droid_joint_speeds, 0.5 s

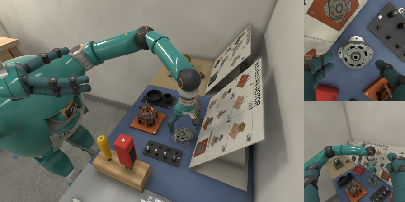R joints 91 77 -1 142 83 -55 144, 386 -55 1213, 53 84 -9, 83 -54 -16, 126, tips 0 -75 146, 12 74 147, -12 74 147. L joints 131 52 -101 72 -68 79 -100, 621 146 860, 0 0 -100, -81 -59 0, 85, tips 0 51 146, 12 -50 147, -12 -51 147. Torso joints 349. Base. Camera 697 -286 1387, -33 68 -66, 92 39 -6

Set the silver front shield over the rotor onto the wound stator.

[0.00, 0.00, 0.00, 0.00, 0.00, 0.00, 0.00, 0.00, 0.000, 0.000, 0.000, 0.000, 0.000, 0.000, 0.000, 0.000, 0.000, -0.11, -0.02, -0.02, 0.04, -0.07, -0.12, 0.02, 0.33, 0.000, 0.000, 0.000, 0.000, 0.000, 0.000, 0.000, 0.000, 0.000, 0.000, 0.000, 0.000, 0.000]
